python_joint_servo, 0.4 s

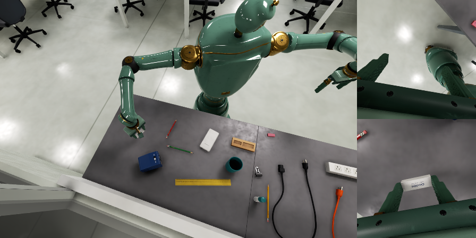R joints 80 97 -81 95 120 -97 -12, 346 -595 91, 0 -1 -100, 64 -77 1, 59. L joints 68 86 -33 115 164 -153 94, 352 449 257, 0 0 -100, 0 -100 0, 110. Torso joints 319. Base. Camera 730 -378 985, -43 3 -90, 16 99 -5
right.servo_j([1.391, 1.689, -1.416, 1.655, 2.099, -1.686, -0.217])
right.gripper.move(0.059)
left.servo_j([1.178, 1.509, -0.584, 2.004, 2.863, -2.664, 1.636])
left.gripper.move(0.110)
torso.move(0.319)
base.move(0.000, 0.000, 0.000)

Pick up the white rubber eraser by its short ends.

right.servo_j([1.541, 1.692, -1.382, 1.655, 2.221, -1.946, -0.098])
right.gripper.move(0.054)
left.servo_j([1.177, 1.509, -0.583, 2.004, 2.861, -2.662, 1.635])
